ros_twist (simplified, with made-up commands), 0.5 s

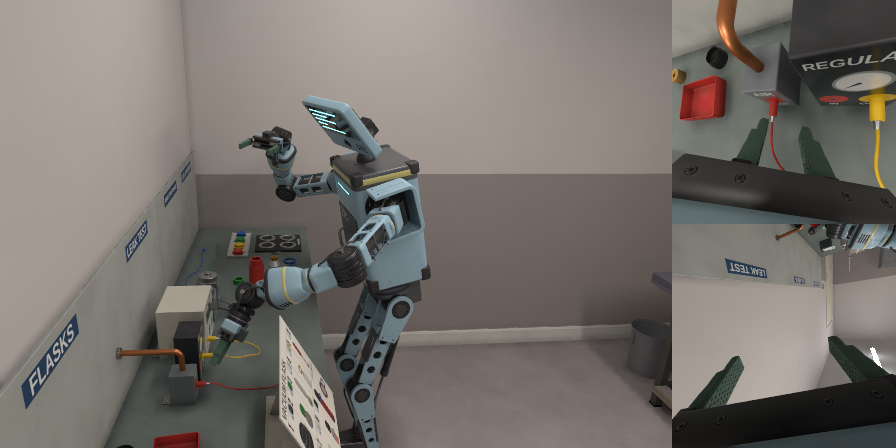R 423 -146 1396, 58 81 -7, -81 57 -11, 110. L 606 471 898, 52 33 -78, -23 -83 -51, 40. Base. Camera 596 1825 1776, -23 -92 -32, -97 23 2

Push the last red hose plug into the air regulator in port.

right_twist: {linear: {x: 0.000, y: 0.000, z: 0.000}, angular: {x: 0.00, y: 0.00, z: 0.00}}
right_gripper: {position: 0.110}
left_twist: {linear: {x: -0.059, y: -0.076, z: 0.026}, angular: {x: -0.18, y: 0.07, z: -0.55}}
left_gripper: {position: 0.040}
cmd_vel: {linear: {x: 0.000, y: 0.000}, angular: {z: 0.000}}
